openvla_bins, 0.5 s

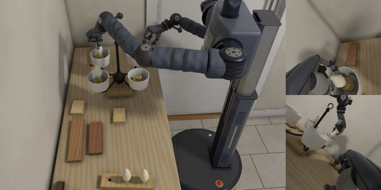R 29 -308 1668, -48 77 42, -77 -14 -63, 32, tips 15 14 124, 15 79 126, 6 44 74, -10 40 66, -21 39 60. L -234 -265 1474, -1 72 69, 72 48 -50, 2, tips 0 -36 124, 29 -60 125, 6 -45 70, -10 -42 61, -22 -41 56. Base. Camera 1894, 0 -72 -69

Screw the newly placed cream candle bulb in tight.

128 128 128 128 128 128 85 128 128 128 128 128 128 128 128 128 128 128 128 128 128 128 128 128 128 128 128 128 47 133 143 129 123 114 130 128 128 128 128 128 128 128 128 128 128 128 128
